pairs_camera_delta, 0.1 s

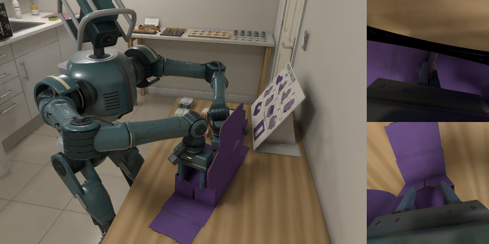R 26 185 918, -2 86 51, -88 -27 40, 63. L 165 154 1110, 18 90 39, -51 42 -75, 3. Base. Camera 706, 1 -87 -50

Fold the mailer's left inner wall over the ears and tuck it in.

R: position x=+2 y=+11 z=+5 rotation rx=-0.7 ry=+0.7 rz=-0.7 grip=-1 | L: position x=+1 y=+1 z=+0 grip=-2 | base forward=+0 left=+0 turn_left=+0.0
